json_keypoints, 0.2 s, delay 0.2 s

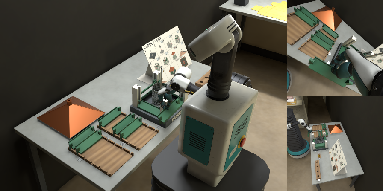R 415 -388 180, -17 4 -98, 99 1 -17, 0, tips 15 39 124, 23 52 125, 6 52 125, -10 42 56, -22 42 51. Base. Camera -323 750 1222, 50 -64 -58, -79 -62 1
{"arm": {"points": [435.0, -392.5, 297.9, 404.7, -388.0, 181.5, 424.4, -387.7, 178.1], "thumb": [15.0, 38.8, 123.9], "index": [23.5, 52.1, 125.5], "middle": [6.2, 51.8, 125.3], "ring": [-9.9, 42.4, 55.9], "little": [-21.7, 41.7, 50.8]}, "base": [0.0, 0.0, 0.000]}

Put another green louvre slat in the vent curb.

{"arm": {"points": [464.2, -490.6, 357.3, 437.2, -489.6, 240.0, 456.9, -488.7, 237.1], "thumb": [15.0, 48.8, 120.9], "index": [22.7, 47.2, 123.6], "middle": [5.9, 46.7, 122.9], "ring": [-10.0, 43.1, 55.8], "little": [-21.3, 41.7, 50.8]}, "base": [0.1, 0.1, 0.000]}
